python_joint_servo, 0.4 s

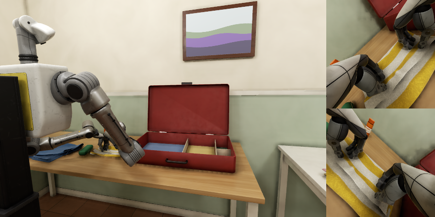R joints 20 24 -46 104 7 -71 42, 587 -101 20, 1 0 -100, 97 25 0, 13, tips 16 36 134, 25 65 136, 6 66 135, -11 66 131. L joints 20 16 -44 101 2 -72 39, 588 61 18, 1 0 -100, -97 24 0, 13, tips 16 -36 134, 25 -65 135, 7 -65 135, -12 -66 131. Torso joints 815. Base. Camera -506 -756 509, 95 29 -14, 29 -96 -2
right.servo_j([0.352, 0.412, -0.799, 1.815, 0.114, -1.231, 0.736])
right.gripper.move(0.013)
right.move_thumb(0.016, 0.036, 0.134)
right.move_index(0.025, 0.065, 0.136)
right.move_middle(0.006, 0.066, 0.135)
right.move_ring(-0.011, 0.066, 0.131)
left.servo_j([0.341, 0.278, -0.768, 1.756, 0.036, -1.262, 0.685])
left.gripper.move(0.013)
left.move_thumb(0.016, -0.036, 0.134)
left.move_index(0.025, -0.065, 0.135)
left.move_middle(0.007, -0.065, 0.135)
left.move_ring(-0.012, -0.066, 0.131)
torso.move(0.815)
base.move(0.000, 0.000, 0.000)

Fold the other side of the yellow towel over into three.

right.servo_j([0.339, 0.415, -0.801, 1.827, 0.106, -1.231, 0.738])
right.gripper.move(0.044)
right.move_thumb(0.013, 0.017, 0.134)
right.move_index(0.025, 0.081, 0.135)
right.move_middle(0.007, 0.081, 0.135)
right.move_ring(-0.012, 0.082, 0.131)
left.servo_j([0.327, 0.282, -0.771, 1.769, 0.028, -1.262, 0.687])
left.gripper.move(0.050)
left.move_thumb(0.013, -0.013, 0.133)
left.move_index(0.025, -0.085, 0.135)
left.move_middle(0.007, -0.081, 0.135)
left.move_ring(-0.012, -0.082, 0.131)
